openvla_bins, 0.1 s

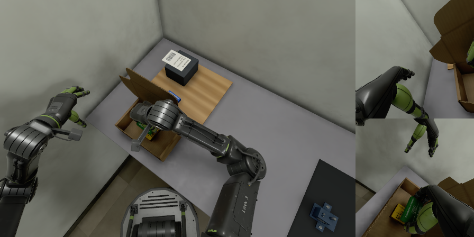R -120 23 646, 5 37 93, -81 -52 26, 64, tips 15 6 124, 21 85 126, 4 85 125, -12 84 122, -28 82 109. L -331 -36 610, 5 6 100, -2 100 -6, 96, tips 15 12 123, 21 -106 124, 4 -106 125, -13 -107 122, -28 -104 102. Base. Camera 710, -5 -38 -92

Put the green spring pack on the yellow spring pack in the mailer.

129 132 136 128 128 128 131 128 128 128 128 128 128 128 128 128 128 128 128 128 128 128 128 128 128 128 128 128 255 128 128 128 128 128 128 128 128 128 128 128 128 128 128 128 128 128 128
